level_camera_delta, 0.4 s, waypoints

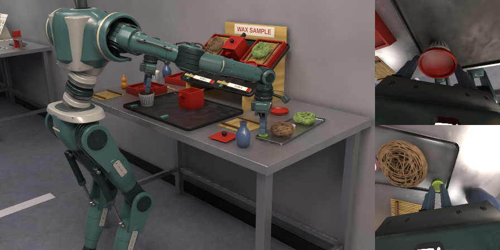R 265 574 1545, 0 100 0, -33 0 -95, 14. L -213 517 2026, -21 98 -4, 19 0 -98, 87. Base. Camera 606, -1 33 94, 100 3 0

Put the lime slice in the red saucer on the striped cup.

R500510500 L500517500499500500512 B500500500
